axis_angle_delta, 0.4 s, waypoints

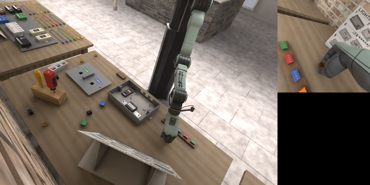R 795 -173 24, 0 0 -100, 97 -24 0, 9, tips 20 35 149, 21 74 150, 8 52 80, -13 49 71. Base. Camera 1249 -484 835, -69 13 -71, 1 99 17

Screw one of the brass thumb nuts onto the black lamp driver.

position: -2.6 -3.1 6.9; rotation: -0.08 -0.09 0.99 0.5; gripper: 0.0; thumb: 0.1 1.3 -0.3; index: 0.2 -1.2 -0.3; middle: 0.0 0.2 -0.4; ring: 0.0 0.1 -0.4
base: 0.0 0.0 0.0
